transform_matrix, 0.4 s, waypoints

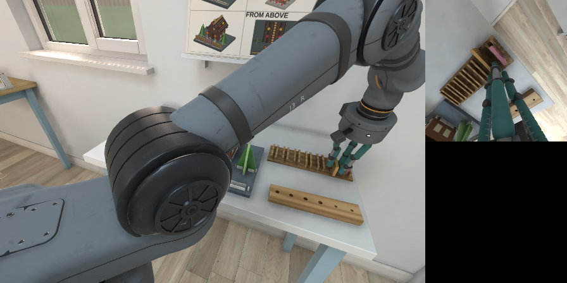R 609 -409 863, 21 -1 -98, -1 -100 0, 27. Base. Camera 48 -207 1248, 77 29 -56, 36 -93 1
matrix: 0.979 -0.013 0.205 0.609 -0.012 -1.000 -0.007 -0.409 0.205 0.005 -0.979 0.863; gripper: 0.027
base: 0.000 0.000 0.000

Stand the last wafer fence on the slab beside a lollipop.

matrix: 0.979 -0.007 0.205 0.609 -0.006 -1.000 -0.006 -0.409 0.205 0.005 -0.979 0.863; gripper: 0.012
